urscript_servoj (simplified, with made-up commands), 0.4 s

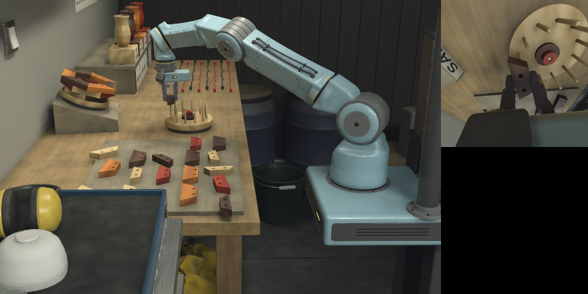R joints 28 61 -30 47 -2 95 5, 600 -421 104, -1 1 -100, -99 -12 1, 23. Torso joints 498. Camera 429 1436 603, 0 -94 -34, -100 0 0
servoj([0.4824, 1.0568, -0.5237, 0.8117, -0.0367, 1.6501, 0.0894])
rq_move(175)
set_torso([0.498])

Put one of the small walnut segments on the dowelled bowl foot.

servoj([0.4794, 1.0644, -0.5212, 0.8305, -0.0243, 1.6203, 0.0988])
rq_move(255)
